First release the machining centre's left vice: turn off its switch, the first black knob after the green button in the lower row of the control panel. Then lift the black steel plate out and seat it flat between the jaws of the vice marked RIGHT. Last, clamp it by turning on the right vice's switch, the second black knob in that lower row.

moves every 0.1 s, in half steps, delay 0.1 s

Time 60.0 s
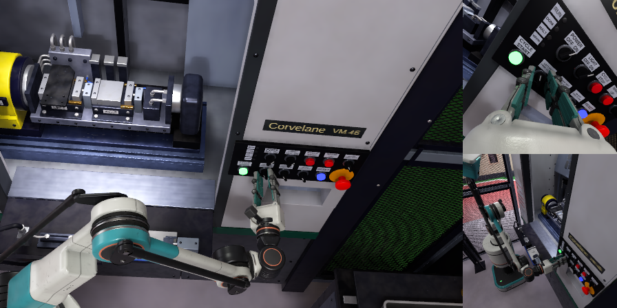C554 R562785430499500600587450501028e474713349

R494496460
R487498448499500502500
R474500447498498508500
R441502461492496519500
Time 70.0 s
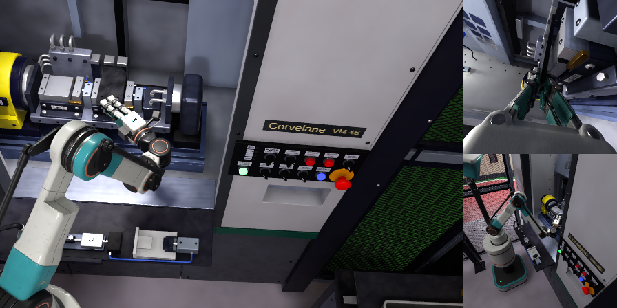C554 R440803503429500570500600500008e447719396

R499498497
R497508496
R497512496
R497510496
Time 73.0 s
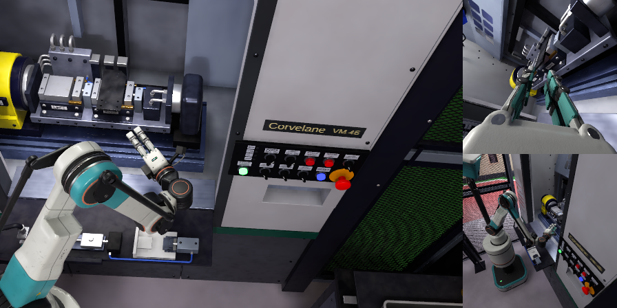C554 R470802467444511582535593512028e455707371

R558478431512504465500
R559478432512506465500
R559478432512506465500
R559478432514504466500
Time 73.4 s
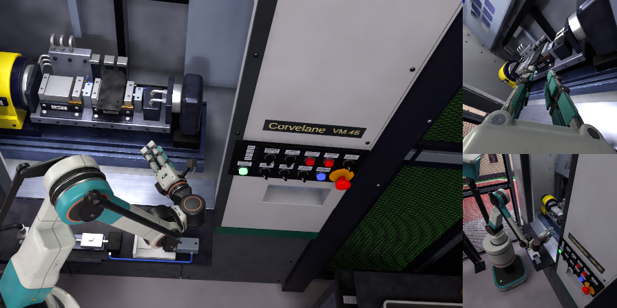C554 R481799454450517585555582517028e453703362

R558478434514504466500
R559480437511506467500
R562480440511506467500
R564480444512504465500
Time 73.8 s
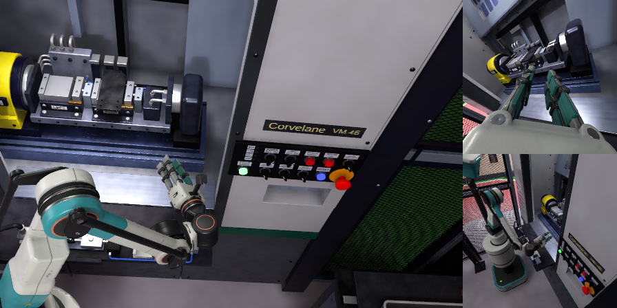C554 R495795439458520588575563521028e451700353

R567482448512506465500
R568482450514506466500
R570482454514506466500
R574484460514506466500
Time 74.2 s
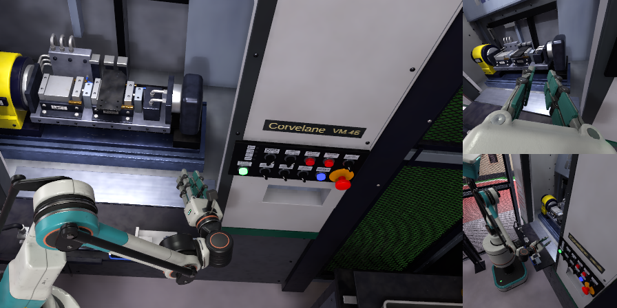C554 R510791428467522592589540522028e452700347

R575484466514508466500
R578486469514508466500
R581488476514508466500
R584490484514508466500
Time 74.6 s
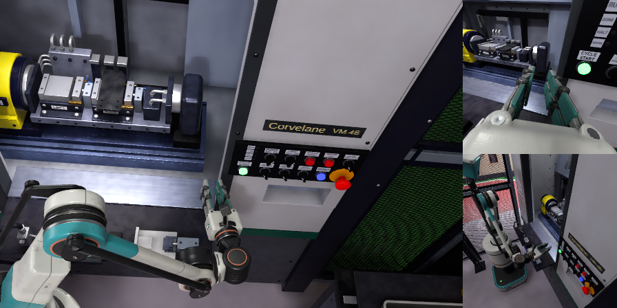C554 R527788420477519595597514520028e457701344

R585490487513508468500
R584490488513508468500
R585492489514510466500
R587492490515510467500
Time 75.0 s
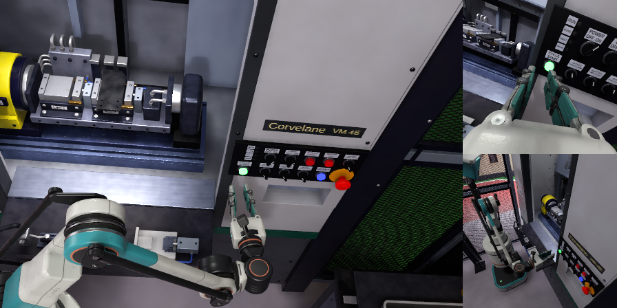C554 R546787417486514598598488515028e466706343

R586490492515508467500
R584490496513508468500
R575492509511508472500
R561492522511508476500
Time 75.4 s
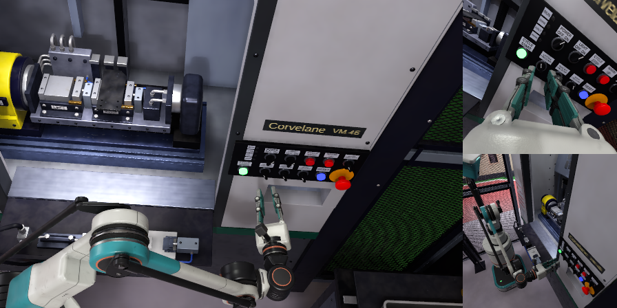C554 R566786416495506600592462507028e476714343

R540494535509506484500
R521494541505504491500
R507494542
R499496536
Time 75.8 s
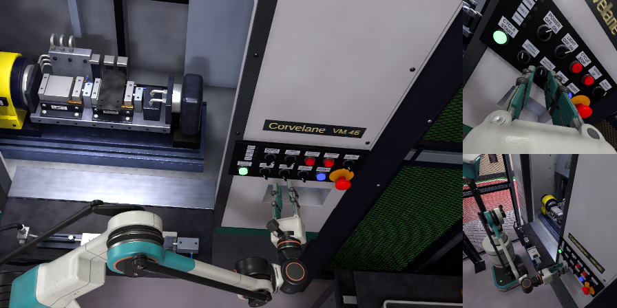C554 R576785423499500600587450501028e482719346

R496496528
R498496520
R498496508
hold
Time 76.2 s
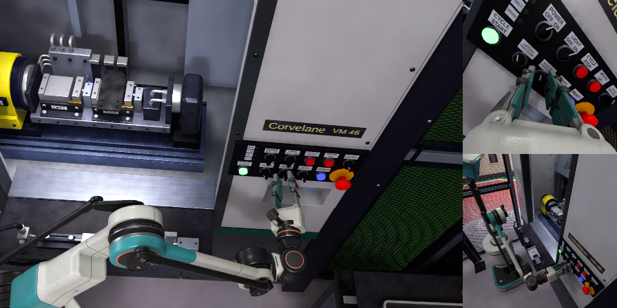C554 R577785430499500600587450501028e482720349

R496496498
hold
hold
R498498499501500498472
hold
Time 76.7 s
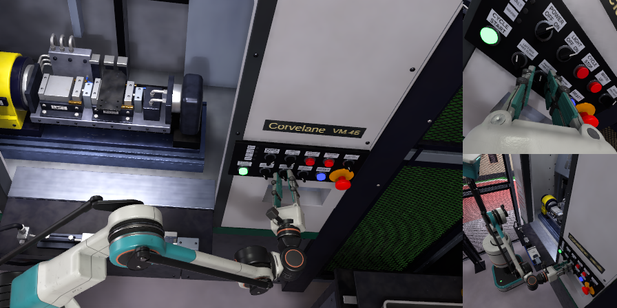C554 R576785430499500600587450501028e482719349

hold
hold
hold
hold
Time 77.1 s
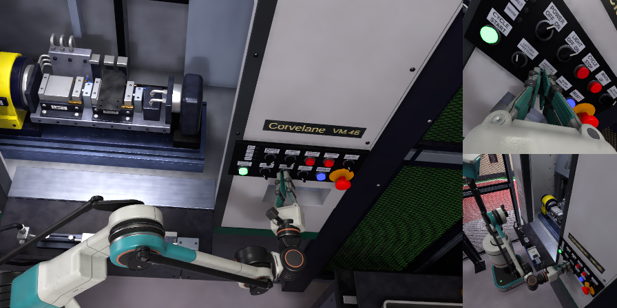C554 R577785430499500600586450501006e482720349

R497496496501500519500
R497496496499500552500
R497496496500500580500
R497496496500500598500
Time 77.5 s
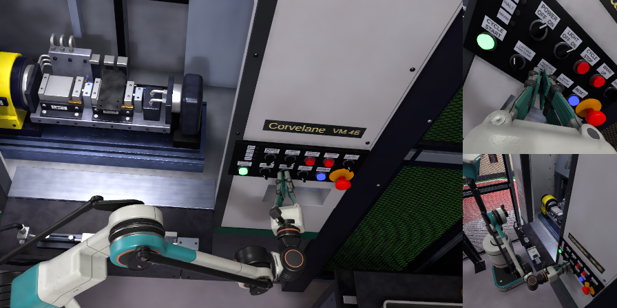C554 R577785430499500600597474501007e482720349

R497496496499498599500
R496496498501498591500
R495496497500500568500
R495496497501500532500
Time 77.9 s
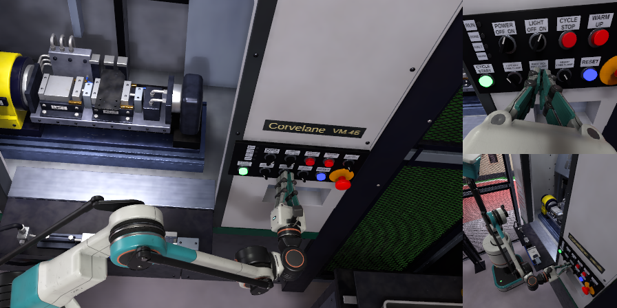C554 R577785430499500600593537501007e482720349

hold
hold
R496496498500500500500
hold
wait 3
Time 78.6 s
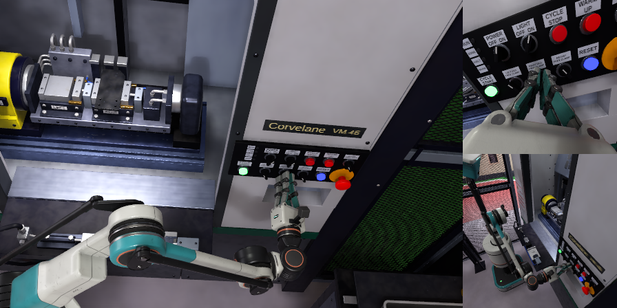C554 R577785430500500600587550500007e482719349

hold
hold
hold
R498496499500500500521
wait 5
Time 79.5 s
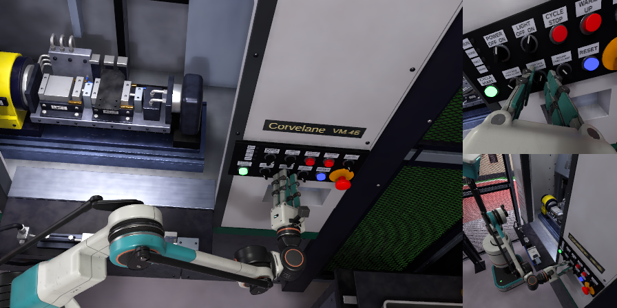C554 R577785431500500600587550500028e482720349

hold
R497496485
R495496468501498498532
R495496445
R499496427500500500540
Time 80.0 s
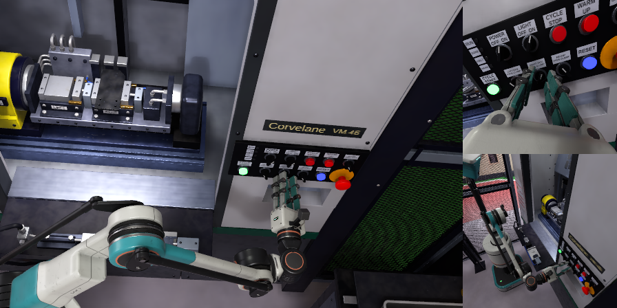C554 R577785426499500600587550501028e482719346

R499496418500500500540
R498496415500500500540
R499498427500500500525
R497498446
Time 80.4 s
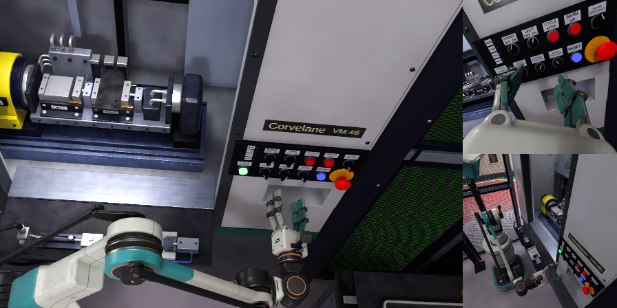C554 R577785410500500600587550500081e482718340

R498496470
R497496489
hold
hold
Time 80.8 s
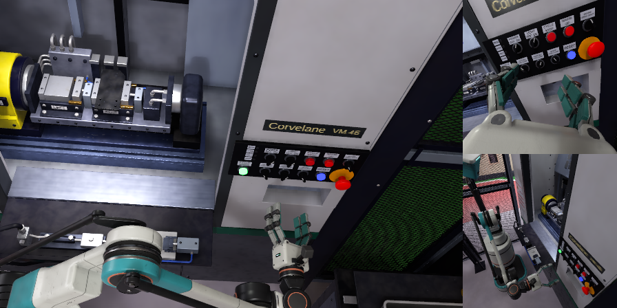C554 R577785403500500600587550500090e482718337

hold
hold
hold
hold
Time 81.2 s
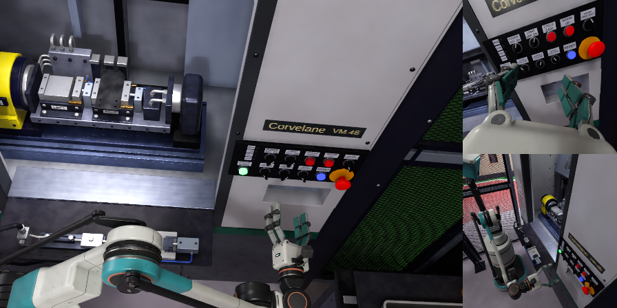C554 R577785403500500600587550500090e482718337

hold
hold
hold
hold
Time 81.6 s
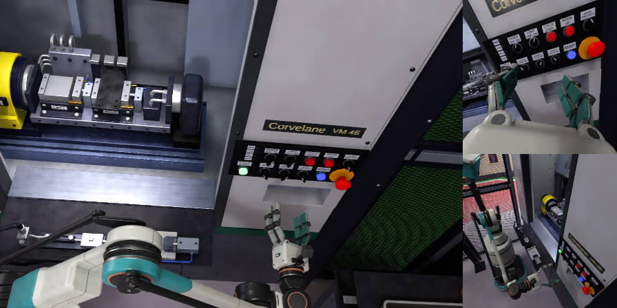C554 R577785403500500600587550500090e482718337

done
